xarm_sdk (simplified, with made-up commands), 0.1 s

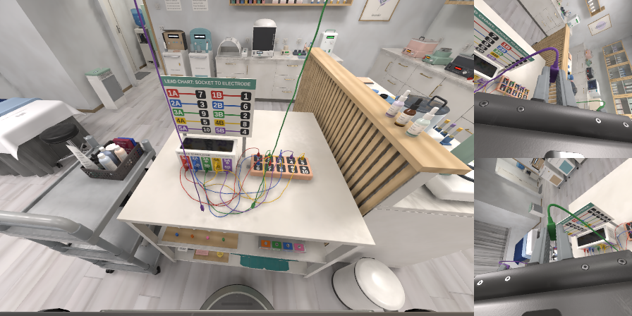R 486 -158 801, 86 38 -34, 5 -73 -68, 12. L 488 151 801, 86 -38 -34, -5 -74 68, 12. Base. Head 0 45. Camera 132 -1 691, 71 0 -71, 0 -100 0
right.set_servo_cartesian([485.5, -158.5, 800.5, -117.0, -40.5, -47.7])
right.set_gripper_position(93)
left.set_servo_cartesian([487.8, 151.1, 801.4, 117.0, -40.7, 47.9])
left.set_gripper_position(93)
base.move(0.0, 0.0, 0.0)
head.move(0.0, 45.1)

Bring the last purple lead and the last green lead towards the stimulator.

right.set_servo_cartesian([484.9, -158.0, 800.8, -116.9, -40.6, -47.7])
right.set_gripper_position(0)
left.set_servo_cartesian([487.2, 152.5, 801.8, 116.9, -40.7, 47.9])
left.set_gripper_position(0)
base.move(0.3, 0.0, -1.5)
head.move(0.1, 45.1)
